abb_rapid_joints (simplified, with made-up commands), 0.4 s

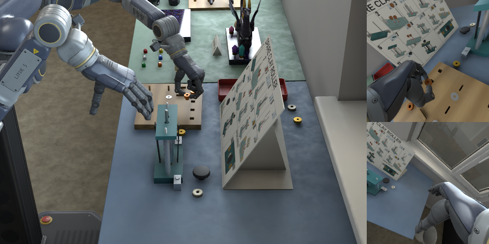R joints 93 94 -40 90 95 -103 1, 361 -470 387, 0 0 -100, 100 0 0, 96, tips 15 -12 123, 21 106 124, 4 106 125, -13 107 122, -28 104 102. L joints 52 77 -102 98 74 -40 26, 493 100 56, -12 -22 -97, -87 49 -1, 7, tips 18 -30 106, 18 -61 108, 6 -44 66, -10 -41 59, -21 -40 53. Torso joints 543. Base. Camera 531 -1569 1100, -3 83 -56, 100 1 -3
T_ROB_R: MoveAbsJ [93.3,93.7,-40.2,90.1,95.1,-102.6,0.9], v10, fine, tool0;
T_ROB_R: g_MoveTo 96.0;
T_ROB_R: Set_thumb [14.9,-12.0,123.1];
T_ROB_R: Set_index [21.1,105.6,124.2];
T_ROB_R: Set_middle [3.9,106.3,125.3];
T_ROB_R: Set_ring [-12.5,106.7,121.6];
T_ROB_R: Set_little [-28.1,104.4,102.2];
T_ROB_L: MoveAbsJ [51.6,77.1,-102.4,98.4,73.6,-40.1,25.6], v10, fine, tool0;
T_ROB_L: g_MoveTo 7.1;
T_ROB_L: Set_thumb [17.7,-30.1,106.0];
T_ROB_L: Set_index [18.2,-60.8,107.9];
T_ROB_L: Set_middle [6.3,-43.7,66.1];
T_ROB_L: Set_ring [-9.6,-40.7,59.0];
T_ROB_L: Set_little [-21.2,-40.1,53.5];
Set_torso [543.2];
Set_base [0.0,0.0,0.0];

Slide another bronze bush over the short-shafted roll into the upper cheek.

T_ROB_R: MoveAbsJ [93.4,93.4,-40.4,90.4,95.0,-102.5,0.8], v10, fine, tool0;
T_ROB_L: MoveAbsJ [40.4,82.7,-95.3,104.5,67.5,-49.0,45.6], v300, fine, tool0;
T_ROB_L: g_MoveTo 3.9;
T_ROB_L: Set_thumb [16.7,-31.2,105.1];
T_ROB_L: Set_index [18.2,-57.7,106.9];
T_ROB_L: Set_middle [6.3,-43.7,65.9];
T_ROB_L: Set_ring [-10.6,-42.1,58.9];
T_ROB_L: Set_little [-21.1,-40.7,53.2];
Set_torso [545.1];
